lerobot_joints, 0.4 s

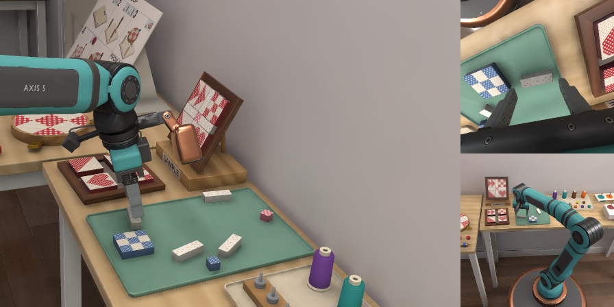R joints -52 -19 124 -8 66 44, 343 318 51, 20 5 -98, -20 98 1, 69. Camera 366 -694 635, 13 90 -43, 99 -10 9
{"j1.pos": -52.5, "j2.pos": -19.5, "j3.pos": 124.2, "j4.pos": -8.5, "j5.pos": 66.0, "j6.pos": 43.9, "grip.pos": 63}

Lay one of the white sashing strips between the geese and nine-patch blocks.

{"j1.pos": -52.6, "j2.pos": -18.8, "j3.pos": 125.8, "j4.pos": -8.9, "j5.pos": 64.7, "j6.pos": 44.8, "grip.pos": 63}
